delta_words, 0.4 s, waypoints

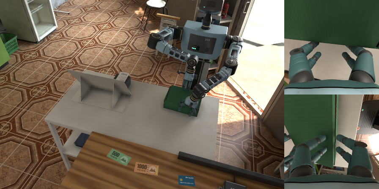R 347 1065 1209, -7 98 -16, 36 17 92, 24, tips 19 -21 130, 19 19 129, -19 19 129, -19 -21 130. L 320 1111 1026, -24 97 10, 90 26 -36, 60, tips 19 38 131, 19 -38 132, -19 -37 131, -19 38 131. Base. Camera 2022, 1 68 73, 100 -2 0

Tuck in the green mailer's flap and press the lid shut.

R right 2 down 22 away 4 tipaway 4 tipright 2 open 16t500493502i500509502m500509502r500491501 L right 0 close 1t500500500i500501500m500500500r500500500 B500500500
